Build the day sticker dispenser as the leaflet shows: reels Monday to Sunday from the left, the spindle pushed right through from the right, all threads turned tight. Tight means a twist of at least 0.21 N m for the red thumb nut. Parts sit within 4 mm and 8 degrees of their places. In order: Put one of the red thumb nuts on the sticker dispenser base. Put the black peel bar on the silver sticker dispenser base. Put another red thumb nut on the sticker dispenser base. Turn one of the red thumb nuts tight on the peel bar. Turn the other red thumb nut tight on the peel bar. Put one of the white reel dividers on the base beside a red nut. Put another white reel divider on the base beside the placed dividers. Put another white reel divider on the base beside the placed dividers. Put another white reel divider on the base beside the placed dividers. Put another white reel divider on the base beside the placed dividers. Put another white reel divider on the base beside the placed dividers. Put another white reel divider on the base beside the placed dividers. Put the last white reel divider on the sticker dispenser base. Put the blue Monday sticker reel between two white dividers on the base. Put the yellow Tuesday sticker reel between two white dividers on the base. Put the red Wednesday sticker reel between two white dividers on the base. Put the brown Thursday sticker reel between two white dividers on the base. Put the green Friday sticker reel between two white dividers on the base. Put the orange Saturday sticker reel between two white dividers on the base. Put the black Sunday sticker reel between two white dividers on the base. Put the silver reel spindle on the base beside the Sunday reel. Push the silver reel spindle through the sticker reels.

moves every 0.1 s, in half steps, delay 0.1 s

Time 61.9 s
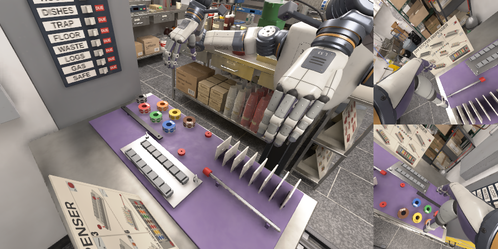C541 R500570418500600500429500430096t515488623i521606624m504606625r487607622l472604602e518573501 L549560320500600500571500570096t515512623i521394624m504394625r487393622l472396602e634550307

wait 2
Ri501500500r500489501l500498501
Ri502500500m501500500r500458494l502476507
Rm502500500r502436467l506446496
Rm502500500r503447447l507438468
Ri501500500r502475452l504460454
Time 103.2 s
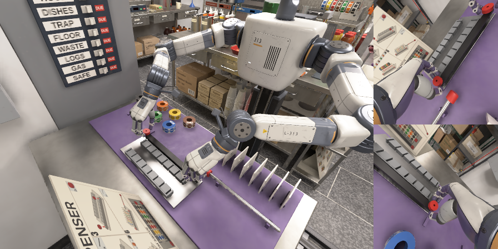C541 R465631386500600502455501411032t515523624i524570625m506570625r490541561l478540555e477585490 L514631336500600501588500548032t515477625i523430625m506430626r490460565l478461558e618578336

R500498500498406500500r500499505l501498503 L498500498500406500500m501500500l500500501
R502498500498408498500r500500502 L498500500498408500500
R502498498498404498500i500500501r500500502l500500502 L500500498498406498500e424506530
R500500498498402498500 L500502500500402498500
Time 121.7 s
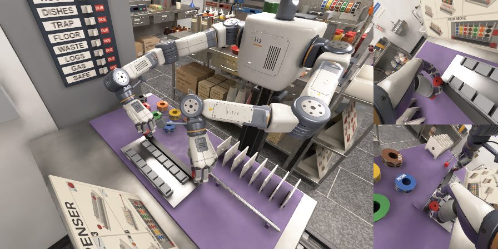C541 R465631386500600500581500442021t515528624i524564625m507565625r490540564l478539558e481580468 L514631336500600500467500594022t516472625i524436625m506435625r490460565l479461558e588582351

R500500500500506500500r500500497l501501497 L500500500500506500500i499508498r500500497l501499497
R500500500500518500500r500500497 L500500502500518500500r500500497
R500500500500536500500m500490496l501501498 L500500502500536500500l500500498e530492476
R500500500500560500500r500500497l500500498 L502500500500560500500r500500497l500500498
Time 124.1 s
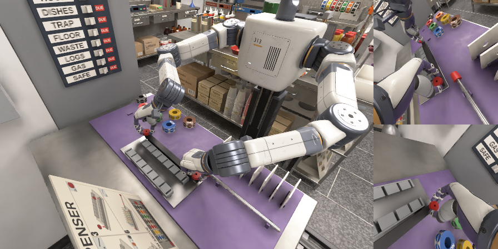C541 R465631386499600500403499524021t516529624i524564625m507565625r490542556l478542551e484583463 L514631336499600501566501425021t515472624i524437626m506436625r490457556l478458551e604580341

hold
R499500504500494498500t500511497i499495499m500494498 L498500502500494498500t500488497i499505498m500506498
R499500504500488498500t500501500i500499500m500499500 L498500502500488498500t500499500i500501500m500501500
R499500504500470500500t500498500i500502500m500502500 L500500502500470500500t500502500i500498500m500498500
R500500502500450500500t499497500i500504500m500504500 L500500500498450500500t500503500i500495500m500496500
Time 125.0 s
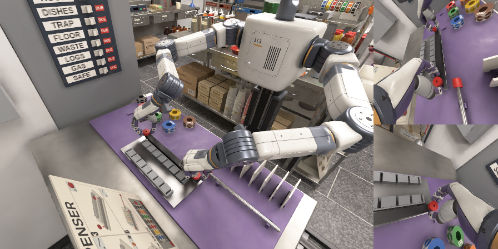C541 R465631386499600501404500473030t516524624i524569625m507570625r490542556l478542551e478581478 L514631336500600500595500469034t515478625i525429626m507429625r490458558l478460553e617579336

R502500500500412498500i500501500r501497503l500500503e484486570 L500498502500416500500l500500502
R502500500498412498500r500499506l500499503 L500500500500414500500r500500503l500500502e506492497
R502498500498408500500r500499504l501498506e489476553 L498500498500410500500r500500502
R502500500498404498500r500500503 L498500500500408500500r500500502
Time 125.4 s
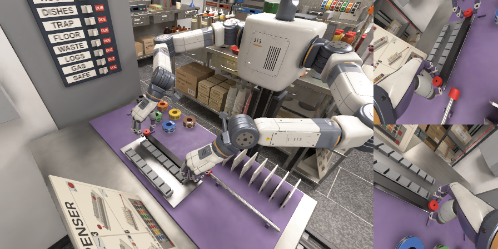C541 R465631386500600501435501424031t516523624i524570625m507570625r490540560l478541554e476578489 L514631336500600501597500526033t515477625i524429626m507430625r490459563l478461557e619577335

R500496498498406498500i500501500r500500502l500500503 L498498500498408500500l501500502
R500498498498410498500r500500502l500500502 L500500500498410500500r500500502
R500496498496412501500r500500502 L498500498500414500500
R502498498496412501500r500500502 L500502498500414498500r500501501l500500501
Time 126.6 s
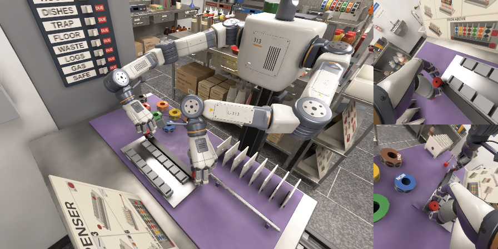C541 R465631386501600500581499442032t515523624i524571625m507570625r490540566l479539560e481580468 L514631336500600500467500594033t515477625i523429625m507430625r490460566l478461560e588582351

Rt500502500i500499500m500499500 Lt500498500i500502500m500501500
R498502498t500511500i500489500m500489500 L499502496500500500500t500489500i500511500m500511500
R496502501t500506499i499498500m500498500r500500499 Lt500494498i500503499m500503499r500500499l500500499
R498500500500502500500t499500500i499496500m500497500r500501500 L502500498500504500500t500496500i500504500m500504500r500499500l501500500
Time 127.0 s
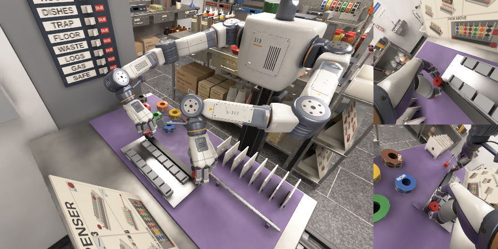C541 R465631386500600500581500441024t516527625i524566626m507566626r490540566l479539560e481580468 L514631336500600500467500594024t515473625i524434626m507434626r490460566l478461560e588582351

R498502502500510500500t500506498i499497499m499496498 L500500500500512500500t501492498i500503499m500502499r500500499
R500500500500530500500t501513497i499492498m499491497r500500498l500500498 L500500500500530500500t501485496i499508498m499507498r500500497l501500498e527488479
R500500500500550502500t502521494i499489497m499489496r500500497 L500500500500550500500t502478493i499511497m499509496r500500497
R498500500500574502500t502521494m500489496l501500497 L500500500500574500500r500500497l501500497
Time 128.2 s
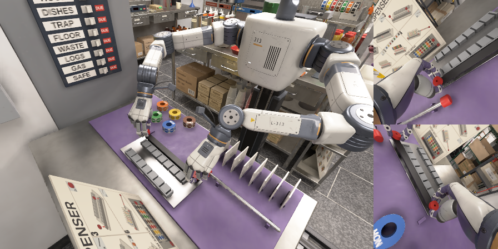C541 R465631386500600500465500406021t515529624i524565626m507565625r490541559l479540554e475577491 L514631336500600500583500556021t516471624i524435625m505436625r490460558l479460553e617577336

R498500500500584500500 L500500500502582500500t499480494r500499499l500499499e519484492
R498500500500582500500r499501498 L500500498502582502500
R498500500500582500500 L500500498500582502500
R498500500500582500500m499490496r499501499l500501499 L500500500500582502500r499499499l500499499
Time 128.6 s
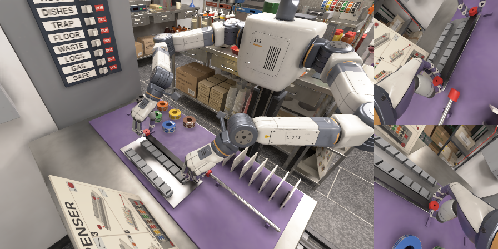C541 R465631386500600500420500440021t516529624i524565626m507565625r490542557l479541552e477579484 L514631336500600501600500504021t516471624i524435625m505435625r490459557l478459552e619576335

R498500500500584500500 L500500500500582502500
R498500500502590500500 L498500498502590500500
R498500500502598500500e530508411 L498500498502600500500
R498500502502582502500 L498498500502584502500
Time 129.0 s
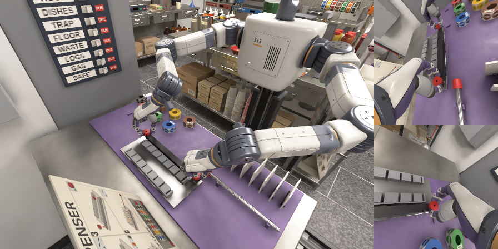C541 R465631386501600499400501495021t516528625i524565626m506564625r490542556l478542551e481582469 L514631336500600500585500447021t516471624i524435625m505435625r490458556l478458551e609580339

R498500502502546502500 L498498502500546502500
Rt500521494m500492497r500501500 L498498502500514500500
hold
Lt498484495i498509497m501508497r500499500
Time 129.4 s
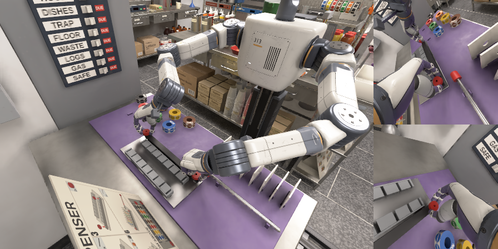C541 R465631386500600500403500524021t516528625i524564625m506564625r490542556l478542551e484583463 L514631336499600500566501425021t516471624i524435625m505435625r490458556l478458551e604580341

Lt498486496i498508498m501506498
hold
R498500502500496500500t500511497i499495498m500496498 L500498500500498500500t499493498i499504499m500503499
R498500502500492500500t500499500i500499500m500499500 L500500500500496500500t501499500i501500500m499500500r500501500
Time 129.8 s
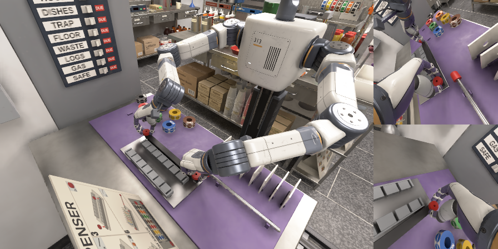C541 R465631386500600500403500524021t516528625i524564625m507564625r490543556l478542551e484582463 L514631336500600501566501425022t515472625i524435626m506435626r490457556l478458551e604580341

R498500502500480500500t500498500i500502500m500502500 L500500500500482500500t501502500i500498500m499498500
R500500502500460500500t500496500i500504500m500504500 L498500500500460498500t501504500i500496500m500496500
R500500500500438500500t499496500i500506500m500507500r500499502l500499501 L500500500500438498500t500504500i499495500m500495500r500501502l500501501
R500500500500422500500t499497499m500505500r500500504l500499504e474486570 L500500502500424500500t500504500r500502503l501503503
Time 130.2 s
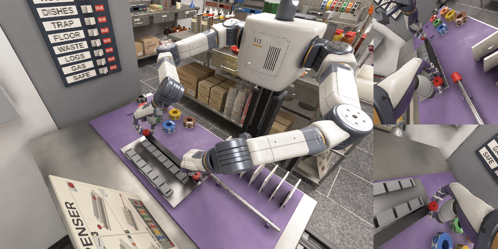C541 R465631386500600500400500506028t516524625i524567625m507567625r490543556l478542551e481582470 L513631336500600501579500439028t516475625i524432626m506432626r490458556l478458551e610580339

R500500500500412498500t499499500i500502500r500499504l500499503 L502500500498414500500t500502500i500498500m501499500r500501506l500501504
R502498502500412498500r500497504l501499505 L500500502500414500500l500501503
R502500502498414498500t499501500r500497504l500500503 L500500502500414502500r500500503l500499504
R502500500498414498500r500498504l500500503e487488561 L498500502500414502500t500499500r500500502l501501504e513492496
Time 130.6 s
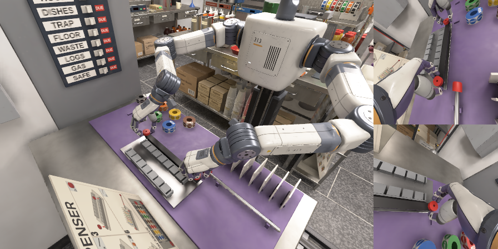C541 R465631387500600501413500451033t515522625i524571625m507570625r490540561l478540556e477580483 L514631336501600500600499491033t515477625i524429626m506430626r490460562l478460555e619577335

R500500498498412500500r500500502l500500502 L500500500500412500500r500500502l501501504
R500500500500410500500r500500502e491474540 L498500498500410500500r500500502
R500502500500408498500 L498500498500410500500r500500502
R500498500498412498500r500501502 L498500498500412500500r500500502
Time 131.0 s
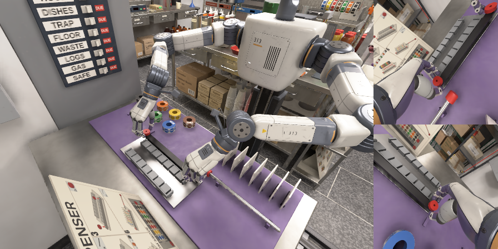C541 R465632387499600501456501410032t515523624i524571625m507570625r490539564l478540558e475576491 L514631336500600501587500549032t516477625i524429626m507430626r490460564l479461559e617577336

R500498498498414498500l501499501 L500500500500414500500
R500498498498414498500 L500500500500414498500e439504521
R500500498500414498500 L500500500500412498500
R500500498500410498500 L500500498500408498500
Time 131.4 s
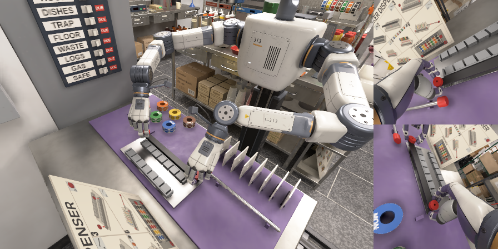C541 R465631386500600501514501401032t515523624i524571625m507570625r490540566l479539559e476578488 L514631336499600501546500589032t516476625i524429626m507430626r490460566l479461559e606579340

R500500498500402500500 L500502500500400498500
R500500500500390500500 L500502500501390496500e409508557
R502500500498410500500 L500502502501410496500
R502498498498452498500 L500500502499452496500
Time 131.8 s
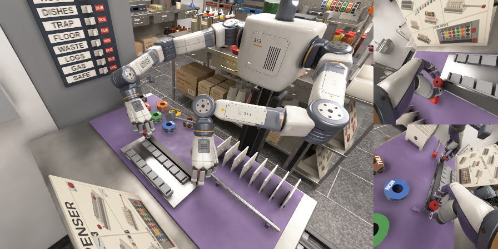C541 R465631386500600500574500432032t515523624i524570625m507571625r490540566l479539559e480580471 L513631336499600500478499598032t516476625i524429626m507430626r490460566l479461559e590581349

R500500502500486500500
hold
hold
R500500498t500507500i500492500m500493500 Lt499492500i500508500m500506500
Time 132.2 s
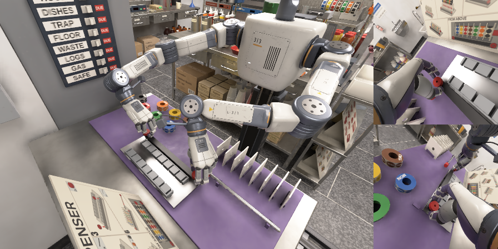C541 R465631387500600499581499442032t515523624i524570625m507571625r490540566l479539559e481579469 L514631336500600500467500594032t516476625i524429626m507430626r490460566l479461559e588581351

Rt500503500i500498500m500499500 Lt499489500i500512500
Rt501509498i499496499m500496499r500500498l500500499 Lt500494500i499506500m500506500
Rt500500499i500494500m500499500r500499500l500500501 L502500500t500497499i499502499m500502499
Rt500499500i500495500m499500500r500500501 Lt501490497i499505498m499505498r500500499
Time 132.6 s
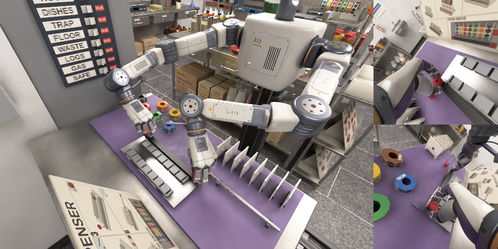C541 R465631386500600500581500442024t515528624i524566625m507568625r490540565l479539559e481579468 L513631336500600500467500594024t515473626i524435626m507434626r490460566l479461559e588581351

Rt500501500i500501500m500499500r500500501l500500501 Lt501482494i499509497m499508496r500500497l500500497
Rt501511498i499499498m500496498r500501498l500500498 Lt502477493i498511497m499510496l501500497
Rt501516496i499497498m500494498r500500497l501500497 Lr500500497
Rt501511497m500495498r500500497 Lr500500497l501499497
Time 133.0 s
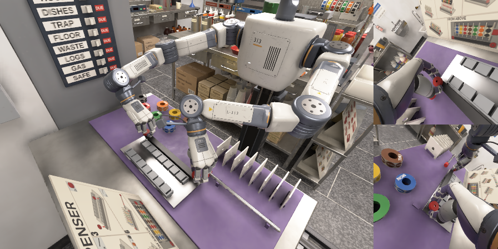C541 R465631386500600500581500442023t515529624i524566625m506567625r490540565l478539559e481579468 L513631336500600500467500594021t516472625i524436626m506435625r490460563l479461557e588581351

R502500498500504500500t501511497i499495499m499494498r500500497l501501497 L502500500500504502500t501479493
R502500498500512500500r500500497 L502500500500512502500r500500497
R502500500500532500500t501512497i499494499m500493498r500500497l501500498 L502500500500532500500r500499497l500500498
R502500500500552500500t501514496i499493498m500493498r500500497l500500498 L502500500500552498500
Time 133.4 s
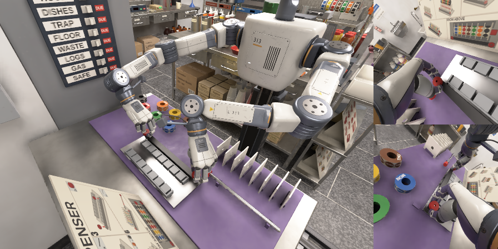C541 R465631386500600500578500437022t516529624i524565625m506566625r490540562l479540556e480580472 L513631336499600500472500596021t516472625i524436626m506435625r490460560l479460554e590581349

R500500500500576502500t501516495i499493498m500492497l500500498 L502500500500576500500
R500500500500592502500t501517495i499493498r500501497l500500498 L502500498502592500500t500479493r500499498l500499498e577486453
R500500500500596500500t501518495i499492498m500491497l500501498 L502500498502596500500
R500500498498590498500i499491498r500501498l500501498e488474555 L502500498500590500500
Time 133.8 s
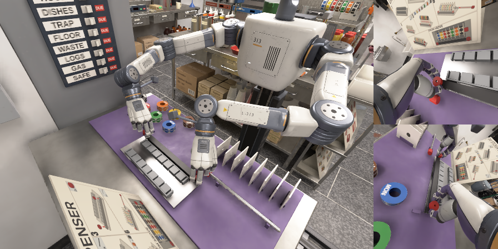C541 R465631386499600501535501406021t516530624i524565625m506566625r490540559l479540553e476580487 L513631336500600500525500597021t516472624i524436626m506435625r490459557l479460552e603579341

R500500498498584498500e492480536 L502500498500586502500t499479493r499499499l500499499
R500500500500584500500t501519494r499501499l500501499 L502500498500586502500
R498500500500586500500 L502500498500586500500
R498500500500586500500 L502502498500586500500e542478484
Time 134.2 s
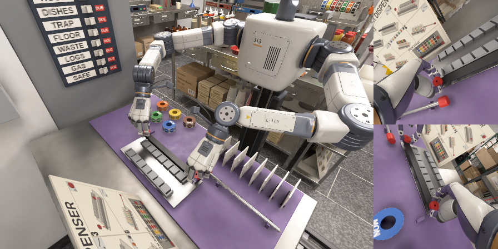C541 R465631386500600500478500402021t515530624i524564625m507567625r490541557l478541552e475577492 L514631336500600500574500567021t515472624i524436626m506435625r490458556l478458551e615578336

R498500498500586500500t502518494m499490496r500501499 L502502498502584500500
R498500500500582500500 L502500498502582502500
R498500500500582500500 L500500498502582502500
R498500500500582502500 L500500498500582502500
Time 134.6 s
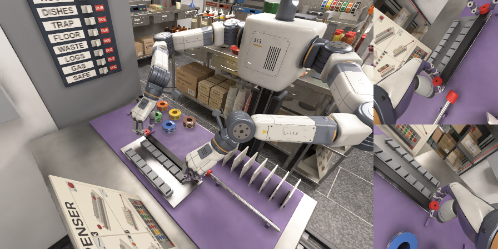C541 R465631386500600500428500430021t516530624i524564625m507566625r490542556l478542551e476578486 L514631336500600501599500516021t515471624i524436626m506435625r490458556l478458551e620576335

R498500500500582502500 L500500498500582502500
R498500500500584500500 L500500498500584502500
R496500501502590500500e524508422 L498500498500590500500
R496500503502598500500 L498500498500600500500
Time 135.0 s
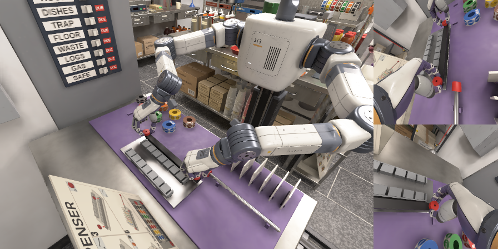C541 R465631386500600499402500480021t516530624i524564625m506566625r490542556l478542551e480581473 L514631336500600500592500461021t515471624i524436626m506435625r490458556l478458551e614579337

R498500502502580500500 L498500500502582502500
R498500502502542500500 L498498500502544502500
hold
hold
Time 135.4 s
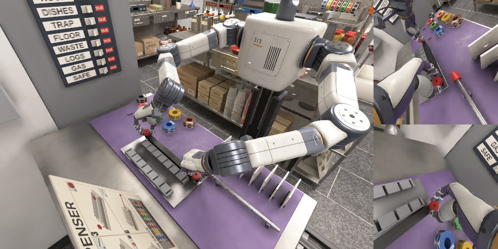C541 R465631386500600500403500524021t516529624i524564625m506566625r490542556l478542551e484583463 L514631336500600501566501425021t515471624i524436626m506435625r490458556l478458551e604580341

Rt500518494i498492497m499492497 Lt499481494r500499500
R499500504500496500500t500509498i499496499m500496499 L498500500498496500500t499491498i499505499m500505499
R499500504500488500500t500499500i500501500m500501500 L498500500498490500500t500501500i500499500m500499500r500501500
R499500504500470500500t500498500i500502500m500502500 L498500500500470500500t500502500i500497500m500497500r500501500
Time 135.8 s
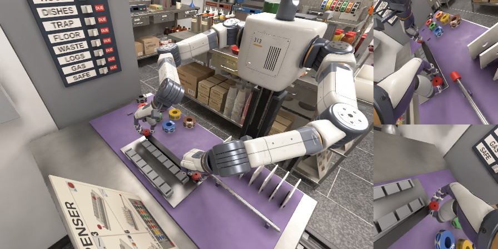C541 R465631386500600500403500523022t516529624i524564625m506566625r490542556l478542551e483583464 L514631336500600501567501426022t514472625i524436626m506435626r490457556l478458551e605580341

R498500502500450500500t500496500i500504500m500505500e479488542 L498500500500450498500t500504500i500495500m500496500
R500500502500432500500i500504500m500504500 L498500500500430498500t500504500i500494500m500495500r500501502l500501502
R500500502500422500500m500502500 L500500502500418500500t501503500m500497500r500501503l500501503
R502500502500420500500t499500500 L500500502500412500500i500498500r500501507l501503504
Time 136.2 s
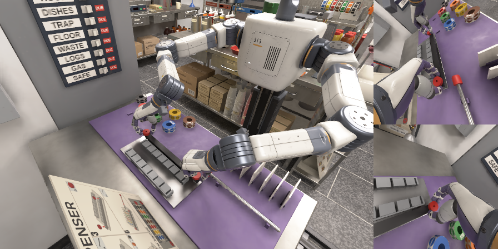C541 R465631386500600500401500488030t517524624i524569625m506570625r490542556l478542551e479581474 L514631336501600500590499456032t514476625i524430626m506430626r490459557l478459552e615580337

R502500500500420498500e482488566 L500500502500414502500l501501505
R502500500500422498500t499500500i500501500r500499502l500499501 L498500500500416502500
R502500500498422498500r500499504l501497503 L500500500500414500500r500499503l500500503
R504502499498420500500t499499500l501498505 L500500500500410500500r500500502
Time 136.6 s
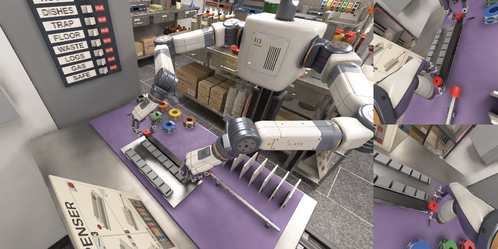C541 R464631386500600501416500446031t516524624i524570625m506570625r490542556l478541551e477579483 L514631336500600500600500506033t515477625i524429626m506429626r490460563l479461557e620577335

R502500500498418500500r500499506l500499503e493486540 L498498500500408500500r500500502l500500502
R502500500500416498500l500500502e493476530 L498498500500406500500
R502498500498416498500r500499505l500500502 L498500498500404500500l501500501
R500500500498416498500r500500502 L500500500500404498500
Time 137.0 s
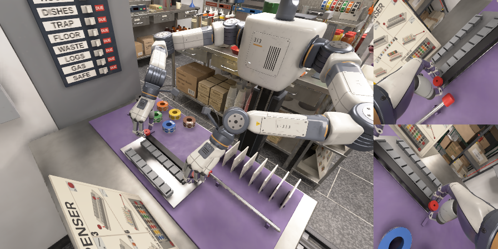C541 R465631386500600501463501407032t516523624i524570625m506570625r490540563l478539556e475576491 L514631336499600501573500569033t515477625i524429626m506429626r490460566l478461559e613577337

R500500500498416500500r500500502 L500500500500404498500
R502500498498416500500l501500502 L500500500500406498500
R502498498498412498500 L500502500500400498500
R500498498500404498500 L500502500500392498500e405508556
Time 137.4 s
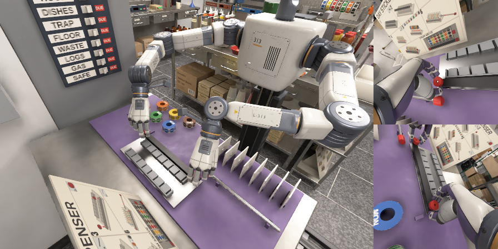C541 R465631386499600501512501401032t516523624i524570625m506570625r490540565l478539558e476578490 L514631336498600501525500597033t515477625i524429626m506429626r490460566l479461559e602579342

R500500500500420500500l500500501 L500502502499408496500
R502500500498456500500 L500500502499450496500
L502500502502484498500
R502498500
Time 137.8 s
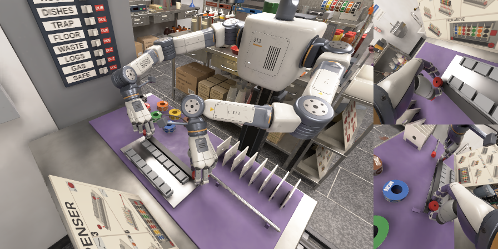C541 R465631386500600500559500419032t516523624i524570625m506570625r490540566l479539559e478580479 L513631336499600500467500594033t515477625i524429626m506429626r490460566l479461559e588581350

hold
L500502500
hold
hold
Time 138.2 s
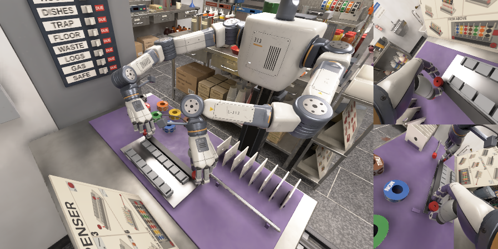C541 R465631386500600500559500419032t516523624i524570625m506570625r490540566l479539559e478580479 L514631336499600500467500594033t515477625i524429626m506429626r490460566l479461559e588581350

R500500502t499511500i499489500m500489500 Lt500489500i500507500m501511500
Rt500507499i499497500m500498500 L500502500
R500500502500504500500t500504500i500496500m500497500 L498502500500504500500t500494500i500507500m500506500
R500502500500510500500t500506499i500496499m500496499 L498502500500510500500t500497499i500503499
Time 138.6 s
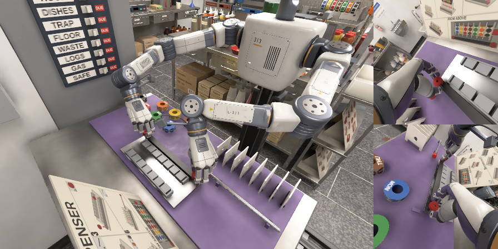C541 R465631386500600500559500419024t515527625i524566626m506567626r490540566l479539559e478580479 L514631336499600500467500594023t515473625i524434626m507435627r490460566l479461559e588581350

R500502500500528500500t501516496i499490498m500490497r500500498l500500498 L498502500500528500500t501487496i499507498m499507497r500500499l500500499
R498500500500550500500t503527491i498486496m499486495r500500497l501500497 L500502500500550500500t502476492i498512496m500512495r500500497l500500497
R498500502500570500500t504530489i498487496m499486494e488482555 L500502500500578500500t503470488i498515495m500515493
R498500500500582500500i498486495m499484494r500500497l501501497 L500502498500596500500t502474491i498514496m500513494r500500497
